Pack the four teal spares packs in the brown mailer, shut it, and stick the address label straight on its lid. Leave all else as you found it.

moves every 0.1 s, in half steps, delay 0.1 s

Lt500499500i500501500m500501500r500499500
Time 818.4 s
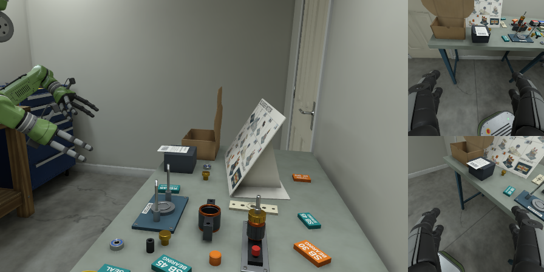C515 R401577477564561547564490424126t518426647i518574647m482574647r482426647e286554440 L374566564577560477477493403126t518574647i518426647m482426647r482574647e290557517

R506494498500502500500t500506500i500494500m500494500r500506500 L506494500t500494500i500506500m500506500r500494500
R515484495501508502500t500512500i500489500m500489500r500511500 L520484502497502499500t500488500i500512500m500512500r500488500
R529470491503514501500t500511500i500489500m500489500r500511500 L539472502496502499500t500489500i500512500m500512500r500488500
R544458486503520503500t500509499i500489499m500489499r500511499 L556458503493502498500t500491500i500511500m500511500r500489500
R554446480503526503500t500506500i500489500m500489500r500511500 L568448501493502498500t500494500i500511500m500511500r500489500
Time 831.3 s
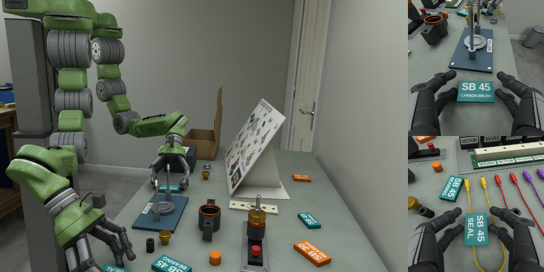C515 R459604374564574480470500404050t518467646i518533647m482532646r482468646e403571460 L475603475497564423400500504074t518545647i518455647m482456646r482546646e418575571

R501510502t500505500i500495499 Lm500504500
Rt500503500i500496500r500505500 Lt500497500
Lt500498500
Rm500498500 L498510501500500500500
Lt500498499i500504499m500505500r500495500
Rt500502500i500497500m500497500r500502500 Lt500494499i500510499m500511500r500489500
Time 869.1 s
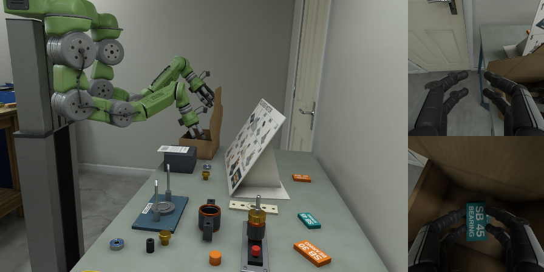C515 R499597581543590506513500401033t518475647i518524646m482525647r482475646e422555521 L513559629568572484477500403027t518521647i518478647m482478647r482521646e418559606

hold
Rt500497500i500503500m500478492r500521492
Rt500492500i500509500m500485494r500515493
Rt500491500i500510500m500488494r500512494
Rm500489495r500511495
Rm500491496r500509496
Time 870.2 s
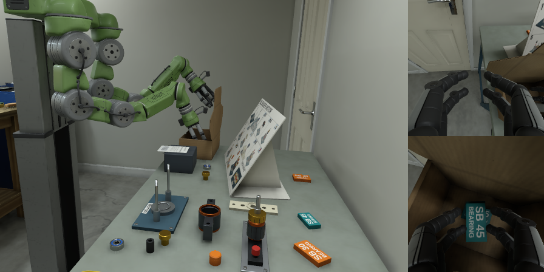C515 R500597581544590506513500401053t518466647i518534646m482526644r482474644e422555521 L513559629568572484477500403027t518521647i518478647m482478647r482521646e418559606

Rm500500501r500500501
Rm500501501r500499501
Rm500502501r500498501
Rm500504501r500496501
R497494499m500506501r500494501
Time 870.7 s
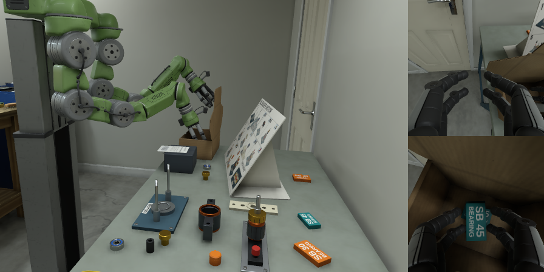C515 R500597581544590506513500401053t518466647i518534646m482528646r482472646e422555521 L513559629568572484477500403027t518521647i518478647m482478647r482521646e418559606

R495480497
R492466496m500504500r500496500
R490456495
R491450490
R489436478
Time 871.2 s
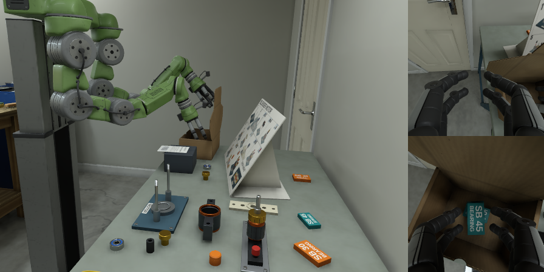C515 R498589581544590506514500401053t518466647i518534646m482534647r482466646e421553521 L513559629568572484477500403027t518521647i518478647m482478647r482521646e418559606

R488426464
R489420447500502500500e496482480
R492418431499502498500e494486475
R496424417499502496500 Le505504503
R498432410500502494500
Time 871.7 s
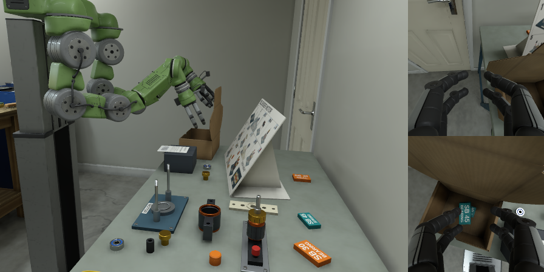C515 R496569568545589506513500401053t518466647i518534646m482534647r482466646e420549517 L513559629568572484477500403027t518521647i518478647m482478647r482521646e418559606

R502442405500500494500e490504463 Le503500501
R507448399499500492500e491508465 Le500494500
R510458396499502492500
R514464394499502492500
R518470393501500491500 L497498499
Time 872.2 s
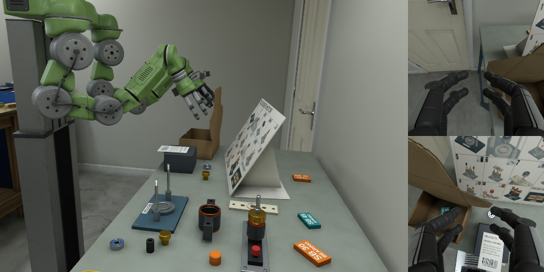C515 R498556543551586507512500401053t518466647i518534646m482535647r482466646e416550506 L513559629568572484477500403027t518521647i518478647m482478647r482521646e418559606

R519478391501500489500
R523484391501502489500
R526490393501502489500
R530496393499500490500
R533500395498500488500
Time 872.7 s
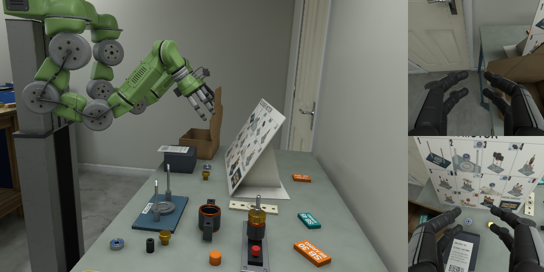C515 R504551517558581508512501401053t518466647i518534646m482535647r482466646e413552497 L513559629568572484477500403027t518521647i518478647m482478647r482521646e418559606

R537504395500500487500
R540508396500500487500
R543512400501500489500
R545516401501500489500
R548520402500502487500
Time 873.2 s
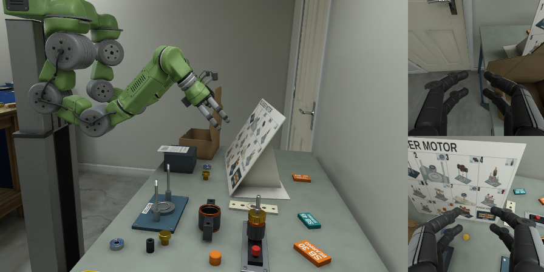C515 R516553487566574509514500401053t518466647i518534646m482535647r482466646e415556490 L513559629568572484477500403027t518521647i518478647m482478647r482521646e418559606

R549524406500502487500
R552528409501500489500
R557530412503500489500
R560532415502500487500
R562534419500500487500
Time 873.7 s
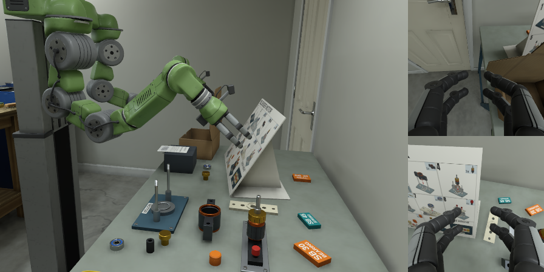C515 R529559465572568511514501401053t518466647i518534646m482535647r482466646e423558482 L513559629568572484477500403027t518521647i518478647m482478647r482521646e418559606

R565538422501500489500
R568540425501500489500
R570542431501500489500
R574544436501500489500
R576548442499500492500
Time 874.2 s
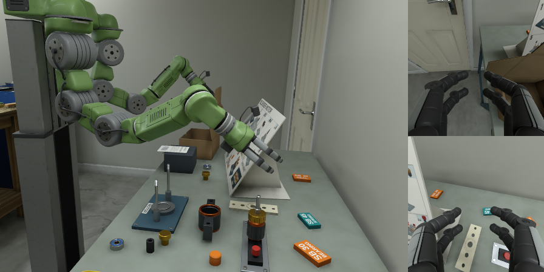C515 R549570442579560512515501401053t518466647i518534646m482535647r482466646e434557471 L513559629568572484477500403027t518521647i518478647m482478647r482521646e418559606

R576552450499500492500
R572558462500500494500
R563556473
R544544488499500498500
R527530499
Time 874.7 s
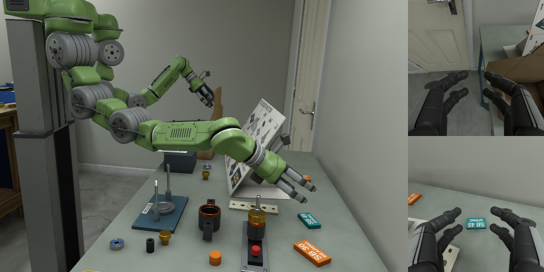C515 R567585430582556513516500401053t518466647i518534646m482535647r482466646e448552462 L513559629568572484477500403027t518521647i518478647m482478647r482521646e418559606

R511516507
hold
hold
hold
hold
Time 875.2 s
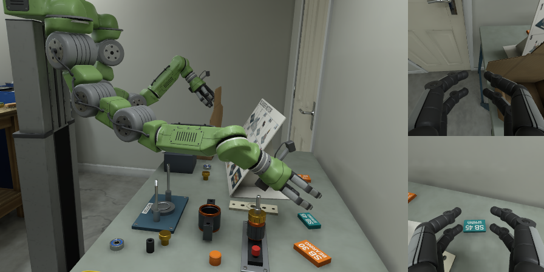C515 R569588430582556513516500401053t518466647i518534646m482535647r482466646e451550461 L513558629568572484477500403027t518521647i518478647m482478647r482521646e418559606

hold
R499500504
R498498507
R497498505
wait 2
R501506502t500494500i500505500m500505500r500495500
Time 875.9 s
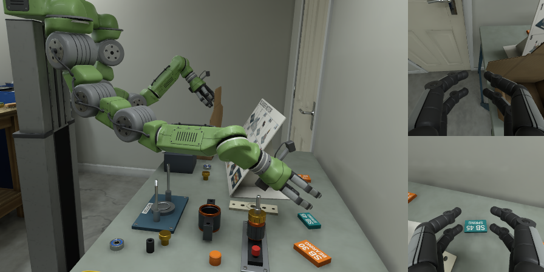C515 R570588431582556513516500401053t518466647i518534646m482535647r482466646e451550461 L513558629568572484477500403027t518521647i518478647m482478647r482521646e418559606

R503514503t500489500i500511500m500511500r500489500
R506518504t500486500i500514500m500514500r500486500
R506518506i500511500r500489500
R508524506
R512532504
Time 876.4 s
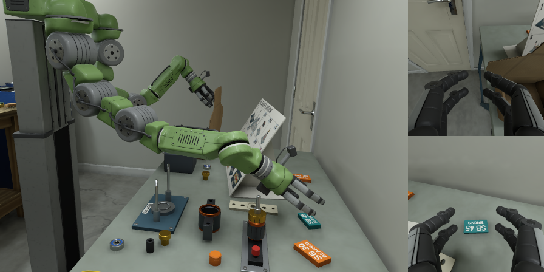C515 R571592432582556513516500401078t518453647i518547647m482547647r482453647e452550461 L513558629568572484477500403027t518521647i518478647m482478647r482521646e418559606

R518538505
R518542505
R516534503
R509522503
R503508503
